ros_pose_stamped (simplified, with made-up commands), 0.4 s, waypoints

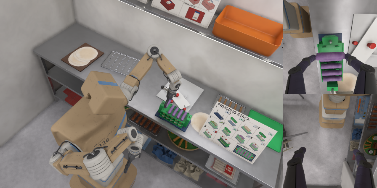R 283 -34 242, 0 0 -100, 0 100 0, 126, tips 0 -74 146, 0 74 147. L 245 513 158, -1 0 -100, 0 100 0, 77, tips 0 48 146, 0 -46 147. Base. Camera 473 -448 1414, -27 57 -78, 84 53 9
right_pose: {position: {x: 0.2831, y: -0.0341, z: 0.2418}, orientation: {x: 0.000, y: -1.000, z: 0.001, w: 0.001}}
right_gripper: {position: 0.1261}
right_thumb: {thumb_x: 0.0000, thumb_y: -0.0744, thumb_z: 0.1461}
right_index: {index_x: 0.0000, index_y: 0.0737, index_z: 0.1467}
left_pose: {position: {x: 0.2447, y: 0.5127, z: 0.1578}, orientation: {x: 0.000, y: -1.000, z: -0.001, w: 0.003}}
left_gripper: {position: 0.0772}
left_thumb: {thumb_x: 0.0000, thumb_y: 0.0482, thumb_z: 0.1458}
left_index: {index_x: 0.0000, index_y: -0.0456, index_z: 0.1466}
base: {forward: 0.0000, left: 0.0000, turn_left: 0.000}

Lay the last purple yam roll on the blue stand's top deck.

right_pose: {position: {x: 0.2835, y: -0.0338, z: 0.2417}, orientation: {x: 0.000, y: -1.000, z: 0.002, w: 0.001}}
left_pose: {position: {x: 0.2465, y: 0.5158, z: 0.1344}, orientation: {x: 0.001, y: -1.000, z: -0.001, w: 0.002}}
left_gripper: {position: 0.0619}
left_thumb: {thumb_x: 0.0000, thumb_y: 0.0453, thumb_z: 0.1459}
left_index: {index_x: 0.0000, index_y: -0.0417, index_z: 0.1466}
base: {forward: -0.0001, left: 0.0000, turn_left: 0.000}
